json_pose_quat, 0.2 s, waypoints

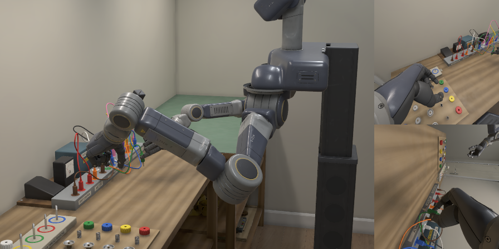R 542 -108 98, 79 9 -61, -8 100 4, 0, tips 18 36 124, 16 57 126, 7 45 63, -10 43 55, -22 42 51. L 459 401 232, -9 -49 -87, -99 17 0, 14, tips 14 -26 124, 15 -67 125, 7 -43 74, -10 -40 66, -21 -39 60. Base. Camera -70 1728 681, 23 -94 -24, -97 -24 0
{"right": {"position": [0.542, -0.108, 0.098], "rotation": [0.442, -0.029, 0.896, 0.036], "gripper": 0.000, "thumb": [0.018, 0.036, 0.124], "index": [0.016, 0.057, 0.126], "middle": [0.007, 0.045, 0.063], "ring": [-0.010, 0.043, 0.055], "little": [-0.022, 0.042, 0.051]}, "left": {"position": [0.459, 0.401, 0.232], "rotation": [0.197, 0.622, -0.739, 0.165], "gripper": 0.014, "thumb": [0.014, -0.026, 0.124], "index": [0.015, -0.067, 0.125], "middle": [0.007, -0.043, 0.074], "ring": [-0.010, -0.040, 0.066], "little": [-0.021, -0.039, 0.060]}, "base": [0.000, 0.000, 0.000]}

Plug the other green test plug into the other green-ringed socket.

{"right": {"position": [0.607, -0.096, 0.101], "rotation": [0.443, -0.026, 0.895, 0.041], "thumb": [0.018, 0.056, 0.116], "index": [0.019, 0.036, 0.117], "middle": [0.007, 0.044, 0.063]}, "left": {"position": [0.458, 0.401, 0.232], "thumb": [0.015, -0.027, 0.123], "index": [0.014, -0.067, 0.125], "ring": [-0.010, -0.041, 0.066]}, "base": [0.000, 0.000, 0.001]}
